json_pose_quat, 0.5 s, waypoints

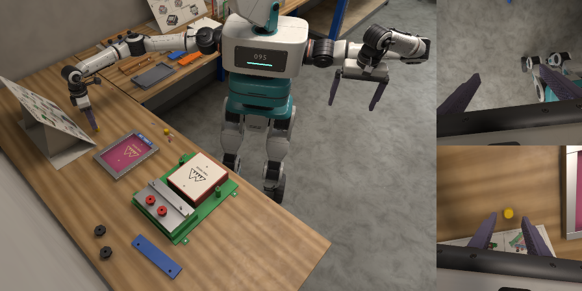R 359 -710 58, 0 0 -100, 77 63 0, 54. L 279 350 289, 0 0 -100, 0 -100 0, 128. Base. Camera 1199 97 1026, -64 -17 -75, -23 97 -2
{"right": {"position": [0.359, -0.710, 0.058], "rotation": [0.002, 0.428, 0.904, 0.000], "gripper": 0.054}, "left": {"position": [0.279, 0.350, 0.289], "rotation": [0.000, 1.000, 0.000, 0.000], "gripper": 0.128}, "base": [0.000, 0.000, 0.000]}

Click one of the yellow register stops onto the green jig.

{"right": {"position": [0.356, -0.709, 0.020], "rotation": [0.001, 0.495, 0.869, -0.001], "gripper": 0.040}}
